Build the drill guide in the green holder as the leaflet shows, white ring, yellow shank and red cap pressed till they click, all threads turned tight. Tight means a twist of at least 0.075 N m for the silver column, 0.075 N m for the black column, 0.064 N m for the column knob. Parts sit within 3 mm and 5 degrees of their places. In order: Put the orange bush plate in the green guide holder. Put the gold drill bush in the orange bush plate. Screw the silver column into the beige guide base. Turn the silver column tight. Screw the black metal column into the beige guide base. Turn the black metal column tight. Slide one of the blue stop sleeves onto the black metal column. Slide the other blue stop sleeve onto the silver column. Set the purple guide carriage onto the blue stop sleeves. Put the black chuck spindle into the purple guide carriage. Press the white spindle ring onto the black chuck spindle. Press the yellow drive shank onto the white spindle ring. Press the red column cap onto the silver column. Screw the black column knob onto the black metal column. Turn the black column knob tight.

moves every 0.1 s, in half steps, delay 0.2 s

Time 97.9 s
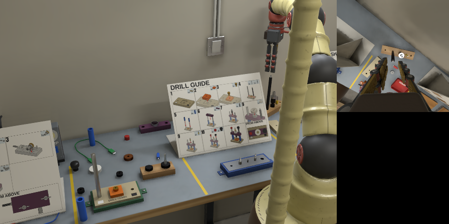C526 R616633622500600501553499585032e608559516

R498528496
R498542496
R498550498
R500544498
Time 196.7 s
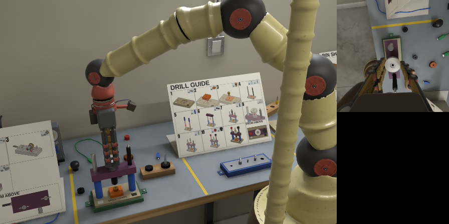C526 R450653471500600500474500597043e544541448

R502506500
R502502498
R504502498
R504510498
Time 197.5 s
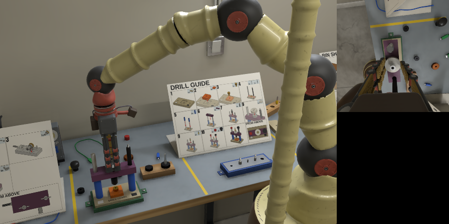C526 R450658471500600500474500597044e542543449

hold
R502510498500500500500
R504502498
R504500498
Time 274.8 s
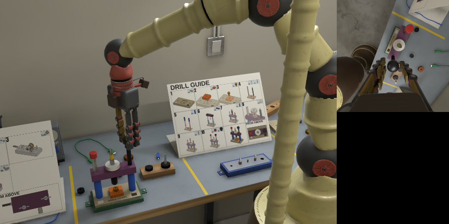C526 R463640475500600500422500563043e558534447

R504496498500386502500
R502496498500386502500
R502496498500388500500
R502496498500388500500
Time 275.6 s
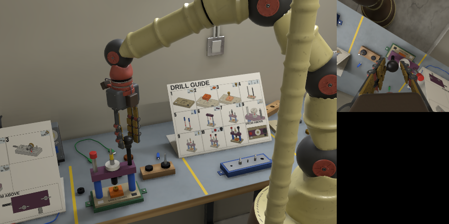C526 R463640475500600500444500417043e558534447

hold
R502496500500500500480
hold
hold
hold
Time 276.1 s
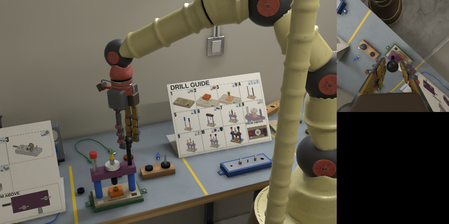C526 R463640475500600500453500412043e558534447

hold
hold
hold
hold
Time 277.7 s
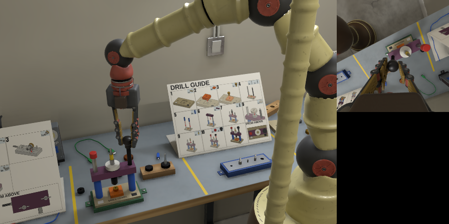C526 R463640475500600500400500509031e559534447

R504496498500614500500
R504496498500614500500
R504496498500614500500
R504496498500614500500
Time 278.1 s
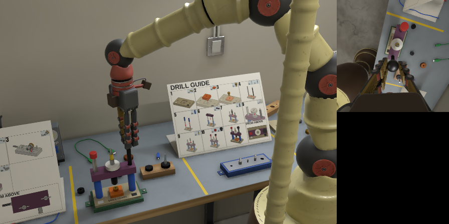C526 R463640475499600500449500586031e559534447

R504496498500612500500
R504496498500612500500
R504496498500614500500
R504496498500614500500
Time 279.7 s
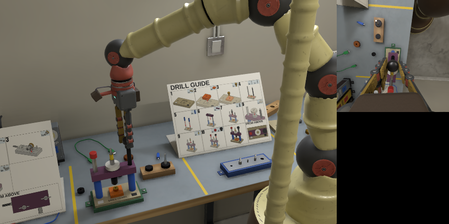C526 R463640475500600500542500409031e559534447

hold
hold
R504496498500498500512
hold
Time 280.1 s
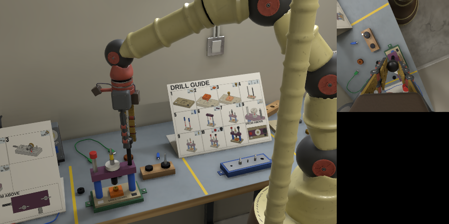C526 R463640475500600500491500400031e559534447

hold
hold
hold
hold
R500496500500494500500
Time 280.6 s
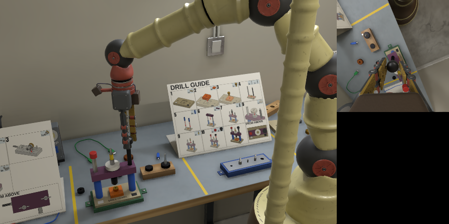C526 R464640475500600500492500400041e559534447

R502496500500458500500
R504496498500420500500
R504496498500402500500
R502494498500398500500
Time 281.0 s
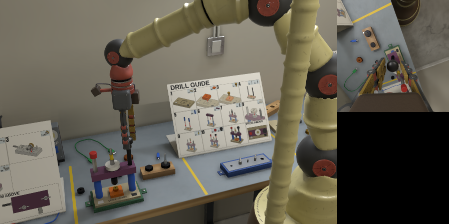C526 R463640475500600500504500400043e558534447

R502494498500396500500
R504496500500396500500
R504498500500398500500
R504496500500398500500
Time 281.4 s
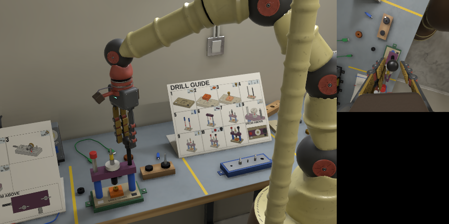C526 R463640475500600500571500430043e558534447

R502496498500398500500
R502496498500398500500
R502496498500398500500
R504496500500404500500
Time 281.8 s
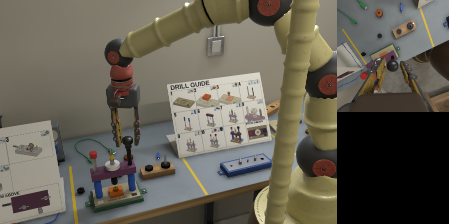C526 R463640475500600500600500498043e559534447

R504496500500440500500
R504496500500478500500
R502496498
hold
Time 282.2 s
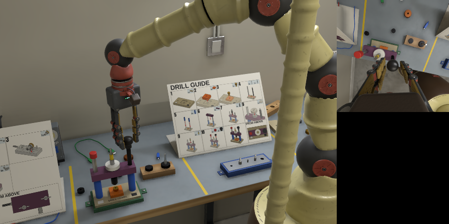C526 R464640475500600500582500558043e559534447

hold
hold
R504498498500500500487
hold
hold
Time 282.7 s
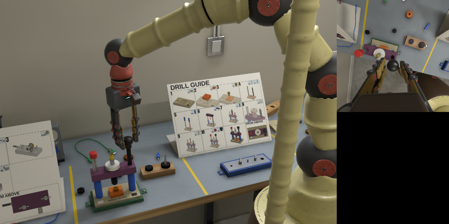C526 R463640475500600500581500559043e558534447

R502496500
hold
hold
R504496498500522500500
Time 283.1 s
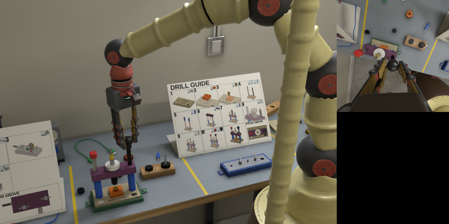C526 R463640475500600500581500559033e558534447

R504496498500558500500
R504496498500584500500
R504496498500592500500
R504496498500592500500
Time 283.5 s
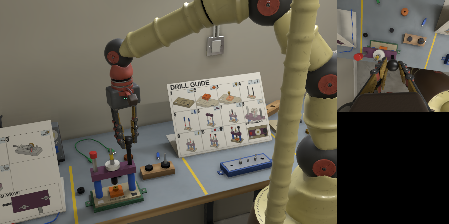C526 R463640475500600500591500542032e558534447

R504496500500592500500
R504496500500594500500
R504496498500594500500
R504496498500586500500
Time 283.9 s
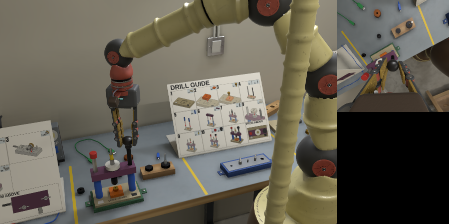C526 R463640475500600500597500476032e558534447

R504496498500574500500
R504496498500564500496
R504496498502562500500
R504496498500562500500
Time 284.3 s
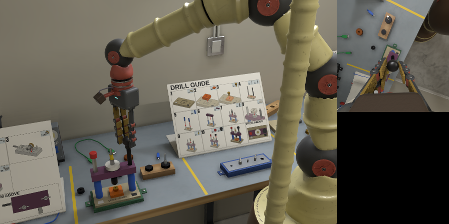C526 R463640475500600499564500423033e559534447

R502496498500562500500
R504496498500562500500
R504496498500562500500
R502496498500550500500
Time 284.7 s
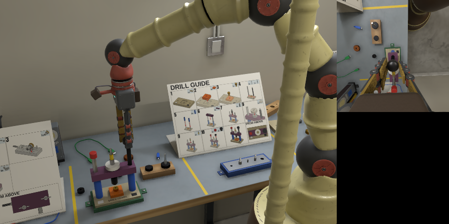C526 R463640475500600500525500403032e559534447

hold
R504496498500508500500
hold
hold
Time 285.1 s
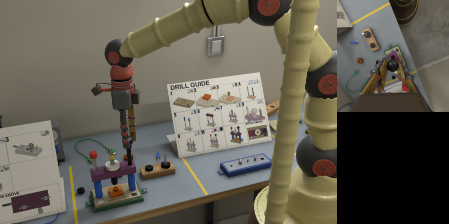C526 R463640475500600500493500400032e559534447

R504496498500500500512
hold
hold
Re490514503
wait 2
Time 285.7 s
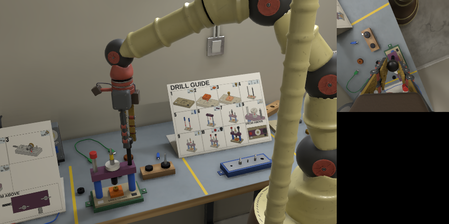C526 R463640475500600500492500400032e559534447

hold
hold
hold
hold
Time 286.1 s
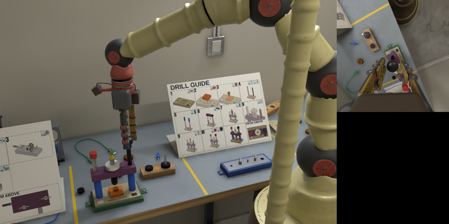C526 R464640475500600500492500400044e559535447

R502486498500500500526
R502474498
R502454498
R506440498500498502500
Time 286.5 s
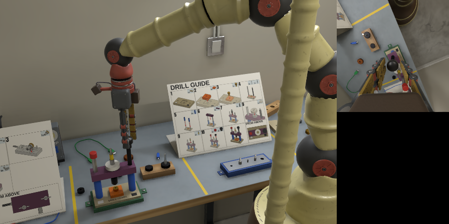C526 R463639475500600500492500400044e559535447

R516438495502490506500
R526450491503480510500
R535464488505472512500
R537476488507470514500
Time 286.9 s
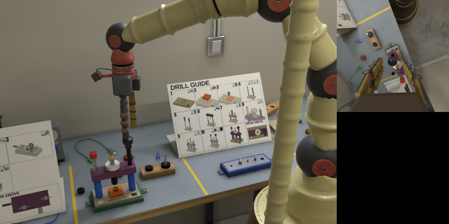C526 R464629475498600500495500400058e564532445

R535484488507470514500
R535486488507470512500
R535486488509472512500
R535486488509472512500
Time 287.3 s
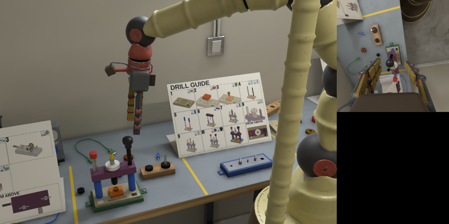C526 R471623472487599504516506401070e578528441

R533488490507476510500
R524490491506482508500
R514494495504490504500
hold
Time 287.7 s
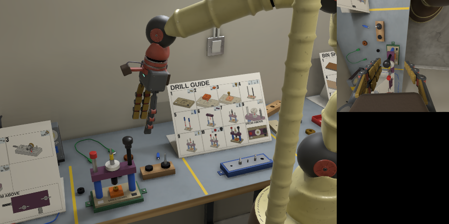C526 R479621470476597507536515408070e591526437

hold
hold
hold
hold
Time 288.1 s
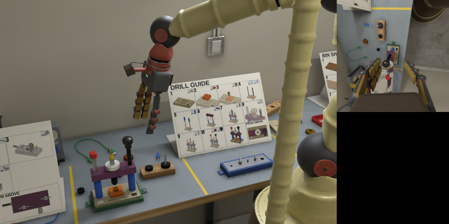C526 R479621469475597507539517409070e594526436

hold
hold
hold
hold
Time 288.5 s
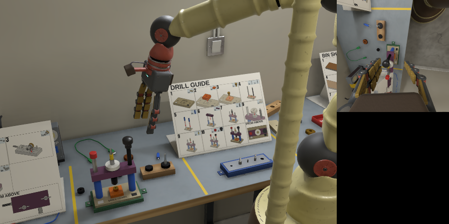C526 R479621469475597507539517409070e594526436

hold
hold
hold
hold
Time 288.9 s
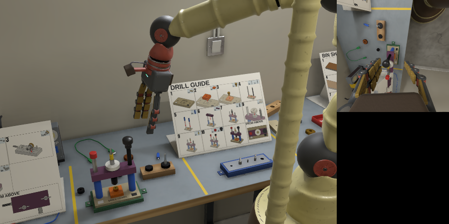C526 R479621469475597507539516409070e594526436

hold
hold
hold
hold
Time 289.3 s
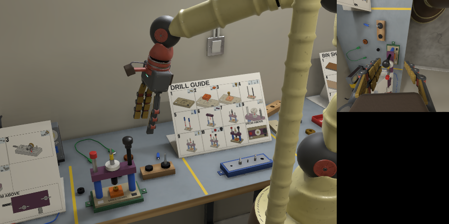C526 R479621469475597507539516409070e594526436

done
